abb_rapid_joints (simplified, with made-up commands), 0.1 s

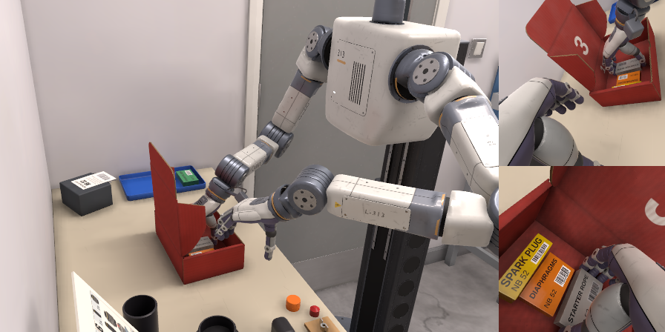R joints 15 19 -46 100 -1 -68 45, 496 -72 20, 0 0 -100, 100 9 0, 77, tips 15 0 124, 21 92 125, 4 92 125, -13 91 121, -27 89 109. L joints 30 65 -50 121 70 -41 -10, 453 179 182, 10 -14 -98, -57 80 -17, 86, tips 15 4 125, 21 -97 125, 4 -97 125, -12 -98 122, -28 -98 106. Torso joints 791. Base. Camera 754 904 710, -34 -84 -41, -93 36 4
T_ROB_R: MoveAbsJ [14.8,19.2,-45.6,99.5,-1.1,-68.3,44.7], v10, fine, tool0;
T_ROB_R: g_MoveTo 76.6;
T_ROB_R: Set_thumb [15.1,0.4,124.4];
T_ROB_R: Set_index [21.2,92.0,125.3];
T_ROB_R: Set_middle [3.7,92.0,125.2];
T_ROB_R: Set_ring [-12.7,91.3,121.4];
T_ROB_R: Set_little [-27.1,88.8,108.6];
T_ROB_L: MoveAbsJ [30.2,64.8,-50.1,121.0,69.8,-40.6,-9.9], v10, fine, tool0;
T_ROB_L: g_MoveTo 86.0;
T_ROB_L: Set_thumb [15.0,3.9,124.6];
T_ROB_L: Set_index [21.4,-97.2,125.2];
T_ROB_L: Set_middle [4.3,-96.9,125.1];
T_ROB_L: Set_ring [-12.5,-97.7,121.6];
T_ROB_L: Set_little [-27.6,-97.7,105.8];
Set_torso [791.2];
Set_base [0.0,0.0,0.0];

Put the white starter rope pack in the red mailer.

T_ROB_R: g_MoveTo 83.1;
T_ROB_R: Set_thumb [15.1,-2.6,124.4];
T_ROB_R: Set_index [21.2,97.0,125.3];
T_ROB_R: Set_middle [3.7,97.0,125.2];
T_ROB_R: Set_ring [-12.7,96.3,121.4];
T_ROB_R: Set_little [-27.1,90.8,108.6];
T_ROB_L: Set_thumb [15.2,3.6,124.5];
T_ROB_L: Set_index [21.4,-97.4,125.2];
T_ROB_L: Set_middle [4.3,-97.1,125.1];
T_ROB_L: Set_ring [-12.4,-97.5,121.3];
T_ROB_L: Set_little [-28.2,-98.5,106.0];
